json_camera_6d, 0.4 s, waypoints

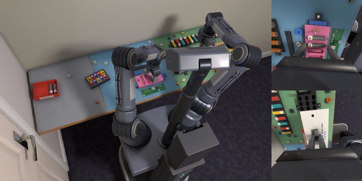R 393 -250 1340, -4 51 86, 35 81 -47, 13. L 102 -94 1410, -4 51 86, 34 81 -47, 74. Base. Camera 1202, 4 -51 -86
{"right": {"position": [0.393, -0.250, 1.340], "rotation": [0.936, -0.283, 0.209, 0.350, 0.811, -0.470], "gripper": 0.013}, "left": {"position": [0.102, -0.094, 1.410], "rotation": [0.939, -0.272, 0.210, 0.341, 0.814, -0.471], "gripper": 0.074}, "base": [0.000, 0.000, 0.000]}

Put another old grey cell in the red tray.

{"right": {"position": [0.394, -0.250, 1.339], "rotation": [0.936, -0.284, 0.208, 0.350, 0.811, -0.470], "gripper": 0.000}, "left": {"position": [0.101, -0.088, 1.420], "rotation": [0.938, -0.280, 0.205, 0.345, 0.811, -0.472], "gripper": 0.052}, "base": [0.000, 0.000, 0.000]}
